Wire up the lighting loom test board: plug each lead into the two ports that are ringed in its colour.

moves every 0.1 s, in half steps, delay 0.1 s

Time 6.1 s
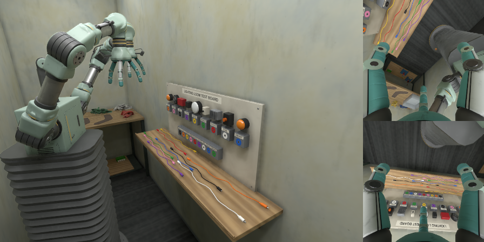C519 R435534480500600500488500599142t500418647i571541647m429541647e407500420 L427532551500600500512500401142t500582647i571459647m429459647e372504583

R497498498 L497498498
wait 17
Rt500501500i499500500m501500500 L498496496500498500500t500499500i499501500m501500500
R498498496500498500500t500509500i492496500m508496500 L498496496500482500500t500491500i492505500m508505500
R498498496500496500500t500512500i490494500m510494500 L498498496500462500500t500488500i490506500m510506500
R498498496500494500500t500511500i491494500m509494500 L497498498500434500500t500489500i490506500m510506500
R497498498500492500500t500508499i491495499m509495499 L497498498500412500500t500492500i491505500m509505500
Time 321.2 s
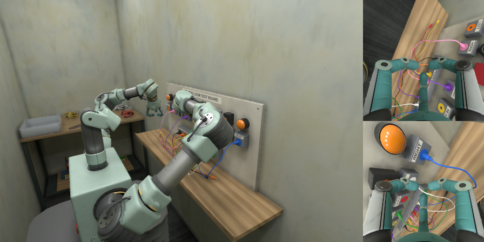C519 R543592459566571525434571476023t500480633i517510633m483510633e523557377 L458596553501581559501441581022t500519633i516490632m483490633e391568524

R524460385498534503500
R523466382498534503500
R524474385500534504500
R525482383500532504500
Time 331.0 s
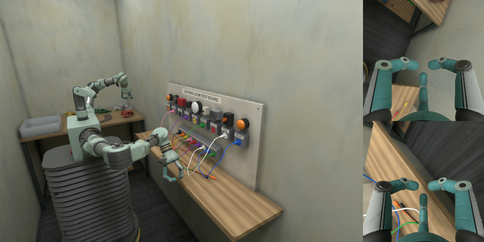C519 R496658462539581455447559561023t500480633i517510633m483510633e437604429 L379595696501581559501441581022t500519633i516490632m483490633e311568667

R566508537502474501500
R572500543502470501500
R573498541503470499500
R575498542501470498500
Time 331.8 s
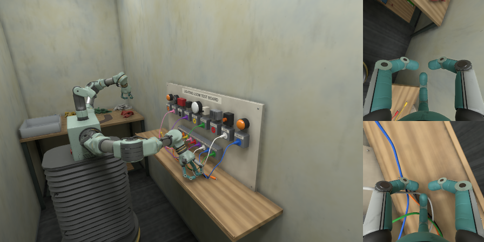C519 R522661477551581471429558540023t500480633i517510633m483510633e448601441 L379595696501581559502441581022t500519633i516490632m483490633e311568667

R549496527500480500500
R531496517500486500500
R516496509
R505496503501496498500
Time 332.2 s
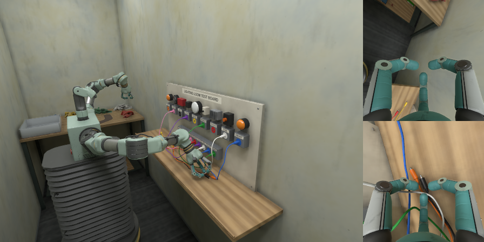C519 R531661482554581477425558531022t500480633i517510633m484510632e451601445 L379595696501581559502441581022t500519633i516490632m483490633e311568667

hold
Rm499499501
hold
hold
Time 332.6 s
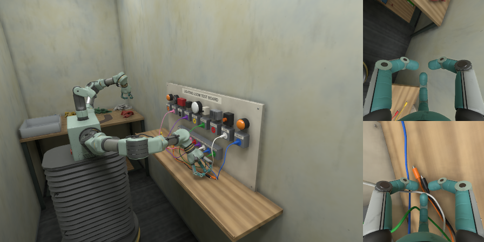C519 R531661482554581478425559531022t500480633i517510633m484510633e451602445 L379595696501581559501441581022t500519633i516490632m483490633e311568667

Rm499499500
hold
hold
hold
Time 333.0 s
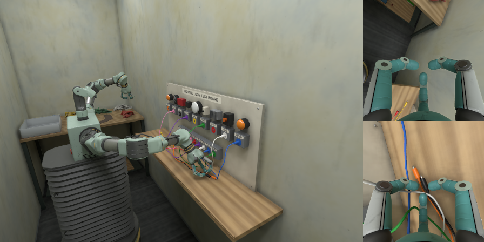C519 R531661482554581478425559531022t500480633i517510633m483509633e451602445 L379595696501581559501441581022t500519633i516490632m483490633e311568667

hold
R490498497
R480496491m500501499
R462496481
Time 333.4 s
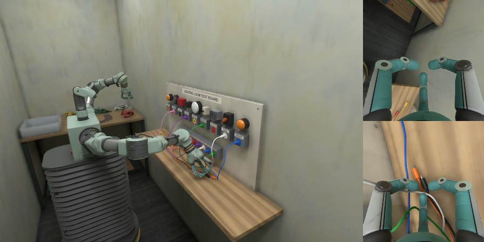C519 R530661482554581478425559531022t500480633i517510633m483509633e450602444 L379595696501581559502441581022t500519633i516490632m483490633e311568667

R451494473500502500500
R441494467500510500500
R439494466500518500500
R438494468500530500500
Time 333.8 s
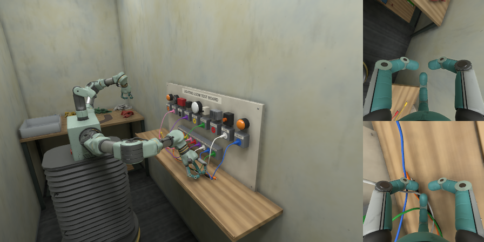C519 R521660476554581476427559534023t500480633i517510633m483510632e445604437 L378595696501581559501441581022t500519633i516490632m483490633e311568667

R439494470499538502500
R439494470501542503500e495486497
R441494470501542503500
R445494467501542503500
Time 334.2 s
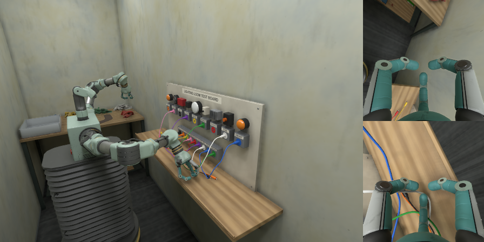C519 R510660471546582464436558551023t500480633i517510633m483510632e443602435 L379595696501581559501441581022t500519633i516490632m483490633e311568667

R454494463501538503500
R473496453500530500500
R495496440500520500500
R517498429
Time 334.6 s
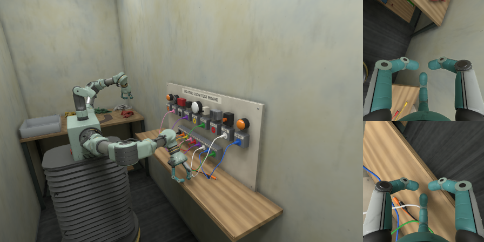C519 R504659463537582456447557563023t500480633i517510633m483510632e440603432 L379595696501581559501441581022t500519633i516490632m483490633e311568667

R530496425
R542498436500496500500
R550498455500488500500
R562498484502480501500
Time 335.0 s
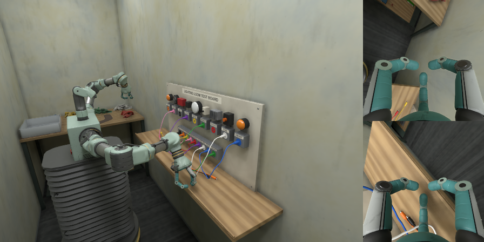C519 R511660451537582457446557562023t500480633i517510633m483510632e438606429 L379595696501581559501441581022t500519633i516490632m483490633e311568667

R571496508501472503500
R577496527502468501500
R578498532502466501500
R574498536503468502500
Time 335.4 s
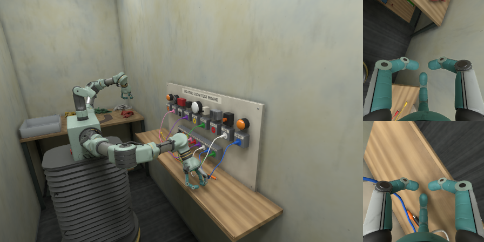C519 R525660454543583465435555552023t500480633i517510633m483510632e442605434 L379595696501581559501441581022t500519633i516490632m483490633e311568667

R570498539504470505500e539484549
R563496544504472505500e540486552
R553496548504476505500e539486554
R537496553503482504500
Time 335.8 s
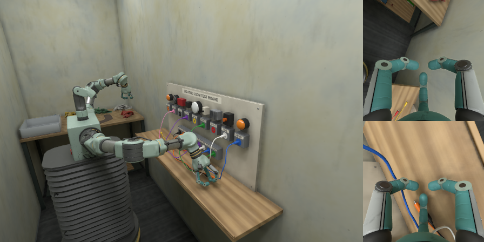C519 R537660462545586475425552542023t500480633i517510633m483510632e449602442 L379595696501581559502441581022t500519633i516490632m483490633e311568667

R521496553503488504500
R505496553502492501500
R493496549
R490496538
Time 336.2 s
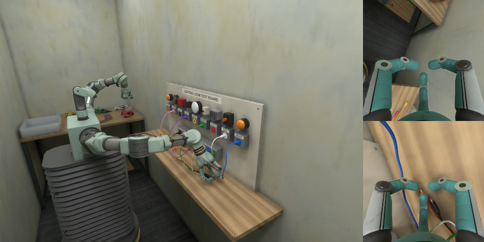C519 R540660471545587478422550537023t500480633i517510633m483510632e453601448 L379595696501581559502441581022t500519633i516490632m483490633e311568667

R491498525
R493498512
R495498509
hold
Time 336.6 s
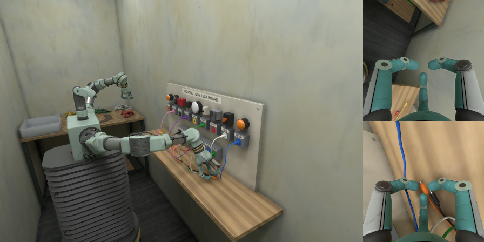C519 R539660475545587479422550537023t500480633i517510633m483510632e453601449 L379595696501581559501441581022t500519633i516490632m483490633e311568667

R496496503
hold
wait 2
R492498510499500497500
R486500517497498494500
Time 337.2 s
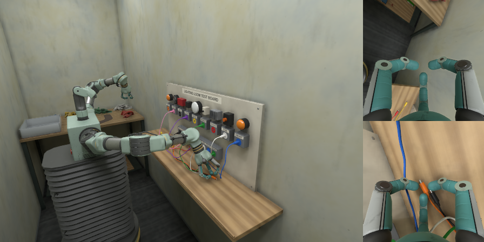C519 R538660475545586479422550537023t500480633i517510633m483510632e453601449 L379595696501581559501441581022t500519633i516490632m483490633e311568667

R484506521495498493500m500500501
R485510519497498494500
R489512512
R493512505
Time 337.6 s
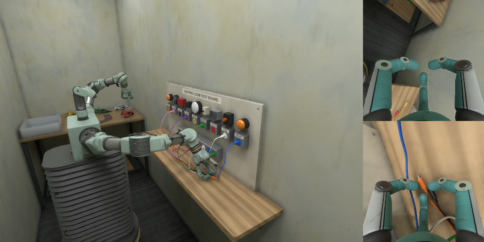C519 R536662479549584477424554536023t500480633i517510633m483510633e453601448 L379595696501581559501441581022t500519633i516490632m483490633e311568667

R489508499501506503500
R485504494503512504500m501500500
R478500490503522506500
R473500487505528507500
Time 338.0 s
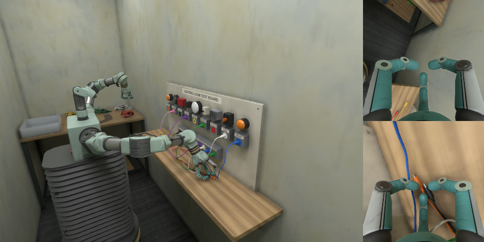C519 R535663478547585476425552540022t500480633i517510633m483509633e453601448 L379595696501581559501441581022t500519633i516490632m483490633e311568667

R469500485506534510500
R468500487507536508500
R470498488505536507500
R472498489503532506500
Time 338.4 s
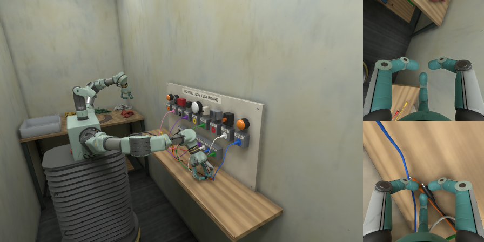C519 R529664476537588471432547556022t500480633i517510633m484509633e453601449 L379595696501581559501441581022t500519633i516490632m483490633e311568667

R481496494502522505500
R487496499498512499500
R491494511491506491500m499500500
R488494521484506484500
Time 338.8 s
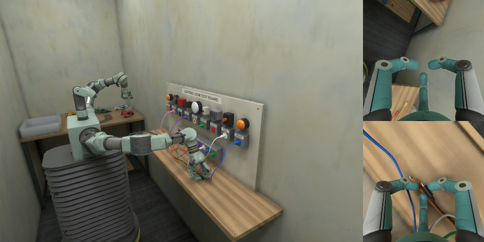C519 R526664475531589467439545565022t500480633i517510633m484509633e454600450 L379595696501581559501441581022t500519633i516490632m483490633e311568667

R487496527482506483500
R488502525483504486500
R490508517489502491500e511494525
R492510510m500501500
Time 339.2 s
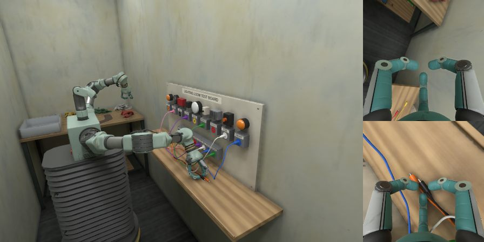C519 R525664479538582457446557562022t500480633i517510633m483509633e456599454 L379595696501581559501441581022t500519633i516490632m483490633e311568667

R496506503m500502500
hold
Ri499501500m500504501
Ri499502500
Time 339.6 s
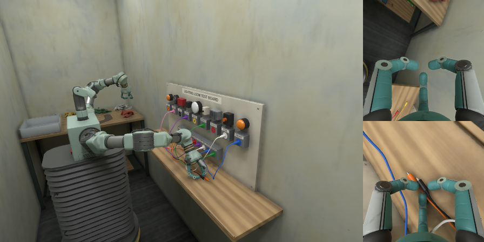C519 R524665480539581456446558561021t500480633i517508633m484507631e456598455 L378595696501581559501441581022t500519633i516490632m483490633e311568667

Rm499505501
hold
R498496499m499506502
R500490500i499503500m499506502
R502486497508498507500
R507488492516496513500i501500500m499504502
R510492487523494520500i500499500
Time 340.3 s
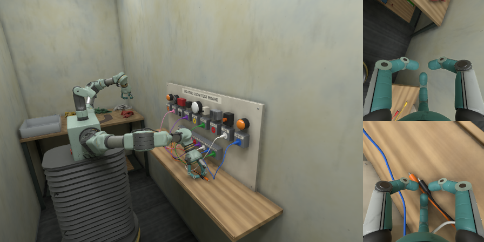C519 R525663480537583458445556562023t500480633i516511633m484512633e455598454 L379595696501581559501441581022t500519633i516490632m483490633e311568667

R510496485523494520500
R503498486516496516500i500499500m499499501
R493500487m499498500
R485500490
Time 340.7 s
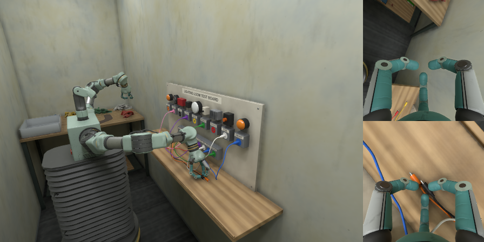C519 R526664477528591470437541566024t500480633i516510633m483513634e454599451 L379595696501581559501441581022t500519633i516490632m483490633e311568667

R481500489m500498499
R477500487m501498499
R477502487m501498499
R481500489
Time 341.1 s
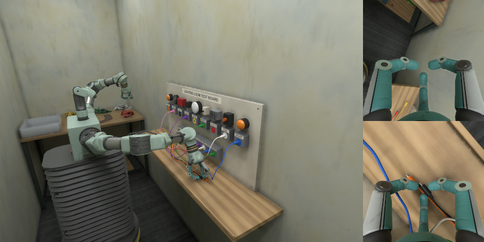C519 R524664476528591470437541566023t500480633i516509633m482511633e453600449 L379595696501581559501441581022t500519633i516490632m483490633e311568667

R488498493498502499500
R491496504492506493500m501499500
R492496514484510487500
R492496523478514481500m501500500
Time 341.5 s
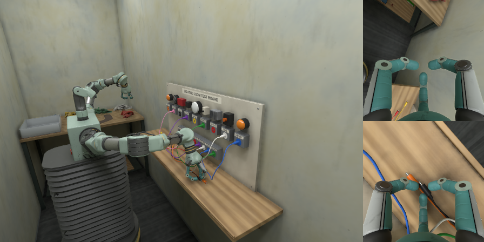C519 R521664475529590467439544566022t500480633i516509633m483509633e452599448 L379595696501581559501441581022t500519633i516490632m483490633e311568667

R492498523477516480500
R492502518482512483500
R494508510
R495508504m500501500
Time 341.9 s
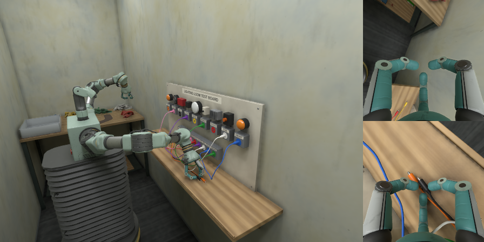C519 R520664478536581454451558565021t500480633i516509633m484508632e455598453 L379595696501581559501441581022t500519633i516490632m483490633e311568667

hold
R498504499499500502500m499504501
Ri500502501
Ri500503501m499505502
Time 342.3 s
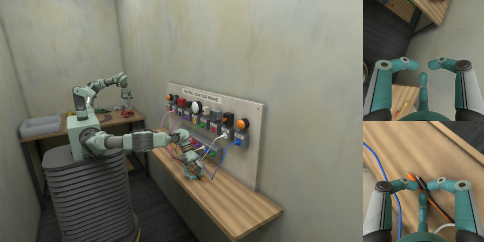C519 R520665479536581454451559565020t500481633i517508632m485507631e455598454 L378595696501581559501441581022t500519633i516490632m483490633e311568667

hold
R498502499m498506503
R498492499i499504501
R499482497m498507503
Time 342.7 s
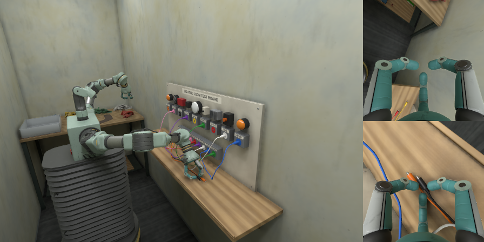C519 R520664478536581453451559565021t500481633i516509633m485508632e455598454 L378595696501581559501441581022t500519633i516490632m483490633e311568667

R505476491504496505500
R515474481511492509500i501499500m498504502
R527480467519488515500
R535488458525484521500m499500500
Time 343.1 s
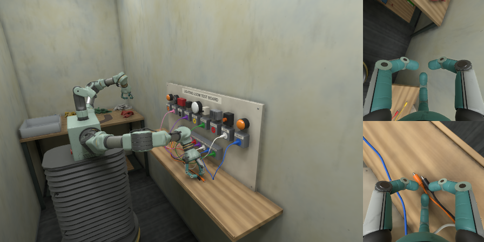C519 R523661476533585459446553566024t500481633i516510633m483514634e454598451 L379595696501581559501441581022t500519633i516490632m483490633e311568667

R535500458523484520500m499499499
R529508464519488515500m500498499
R518518476511492509500m500497499
R510520487m500497499
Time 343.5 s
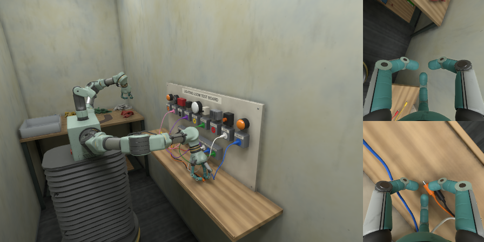C519 R528663470526592473436538566024t500480633i517510633m482512634e453600449 L379595696501581559501441581022t500519633i516490632m483490633e311568667

R508516498m501497499
R511506504
R521500512
R525498516
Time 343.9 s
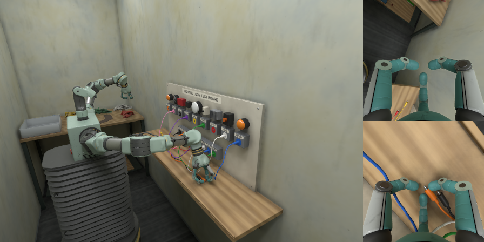C519 R531665470526593473435537566023t500480633i517510633m483509633e454602451 L379595696501581559501441581022t500519633i516490632m483490633e311568667

R529498518
R525496516
R517492510
R506486506
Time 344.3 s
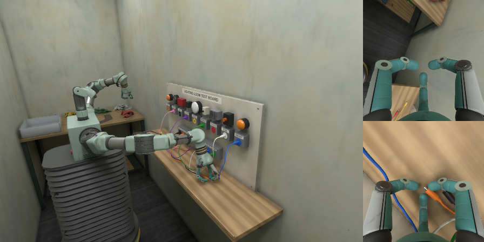C519 R536665473526593473435537566023t500480633i517510633m483509633e457602457 L379595696501581559502441581022t500519633i516490632m483490633e311568667

R492476502499502497500
R476468505496506495500
R458474513489510491500e488474489
R443484524482514488500
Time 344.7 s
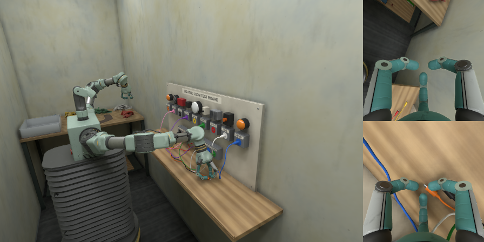C519 R534662474527592472437539567023t500480633i517510633m483509633e457600456 L379595696501581559502441581022t500519633i516490632m483490633e311568667

R436494529479516484500
R435496530480516482500
R442496525484514484500
R454496520486512488500
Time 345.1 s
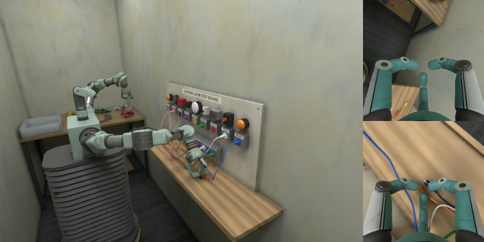C519 R522660479533584457449554567023t500480633i517510633m483509633e455596454 L379595696501581559501441581022t500519633i516490632m483490633e311568667

R470496513
R483498506495504497500m501501500
hold
hold
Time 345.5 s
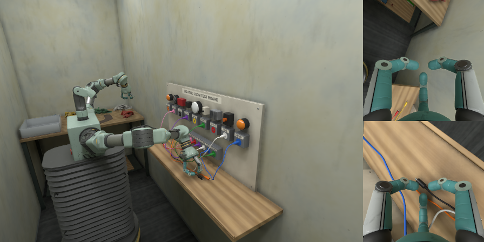C519 R518660480534581452453559566022t500480633i517510633m484510633e455594455 L379595696501581559501441581022t500519633i516490632m483490633e311568667

hold
hold
hold
R503498499500496500500
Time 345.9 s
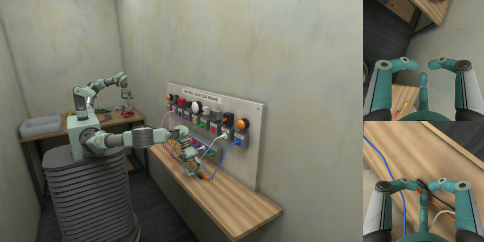C519 R518660480534581452453559566022t500480633i517510633m484510633e455594455 L379595696501581559501441581022t500519633i516490632m483490633e311568667

R504500500500492500500
R508506498500488500500
R506512497500488500500m499500500
R505518496
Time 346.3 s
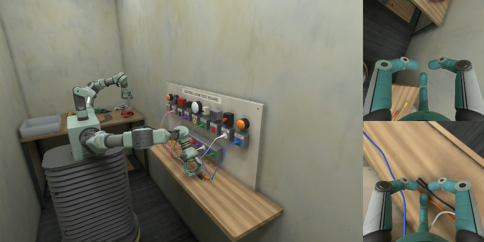C519 R520661480537581454449559563022t500480633i517510633m484510633e455596454 L379595696501581559501441581022t500519633i516490632m483490633e311568667

R503520495500496500500
R502518497
R499512497
R498506499
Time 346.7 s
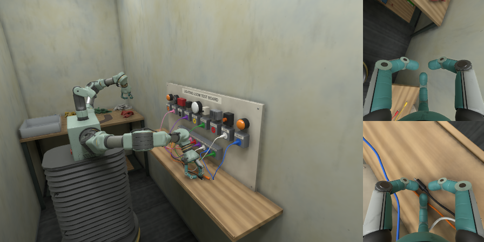C519 R521664480538581455448558563022t500480633i517509633m484509632e455597454 L378595696501581559501441581022t500519633i516490632m483490633e311568667

hold
Ri500501500
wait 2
R500504496t500505500i495499500m504499501
hold
Rt500505500
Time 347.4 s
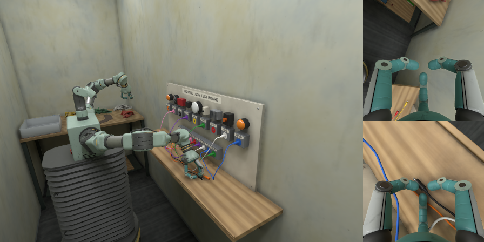C519 R521665480538581456448558563018t500483633i515508632m485508632e455598454 L378595696501581559501441581022t500519633i516490632m483490633e311568667

Rt500505499i496499500m505499500
Rt500505499i496498500m505499500
Rt500499499i496498500
Rt500499500i496498500m504498500
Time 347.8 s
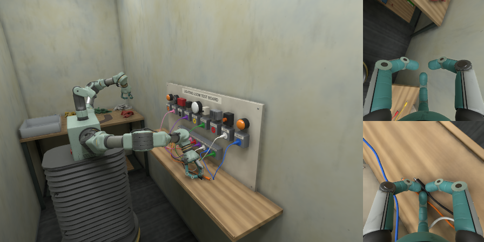C519 R521665480538581456448558563009t500487633i511506632m489505632e455598454 L378595696501581559501441581022t500519633i516490632m483490633e311568667

Rt500501499i498499499m502500499
Rt500504498i496498497m505499497
Rt500505498
hold
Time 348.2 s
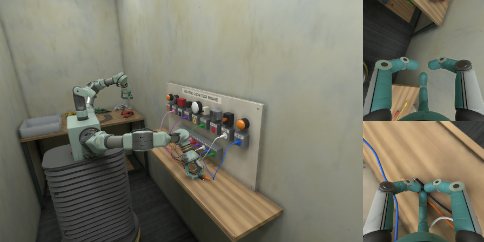C519 R521665480538581455448558563007t500487632i509505632m490504632e455598454 L378595696501581559501441581022t500519633i516490632m483490633e311568667

R499504497i495498496m505498496
Rt500503500m506498496
Ri494497495m507497495
R499506497
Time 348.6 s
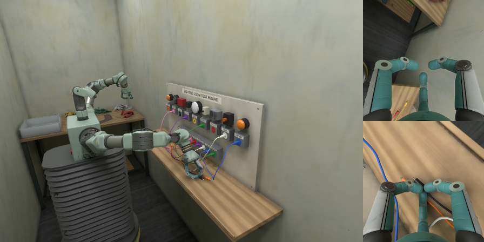C519 R521665480538581455449559563005t500490629i510505632m490504632e455598454 L378595696501581559501441581022t500519633i516490632m483490633e311568667

Rt500503499i492496494m508497494
hold
R498506495t500503499i491496493m509496493
R498504495t500503500i490496493m510496493
R498500495
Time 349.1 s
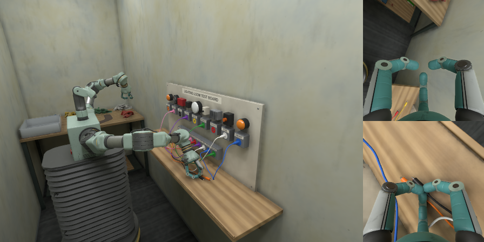C519 R521665480538581455448558563002t500492628i509503632m491503631e455598454 L378595696501581559501441581022t500519633i516490632m483490633e311568667

R498490495
R498472495t500504500i490496493m511496493
R499456497
R498446499
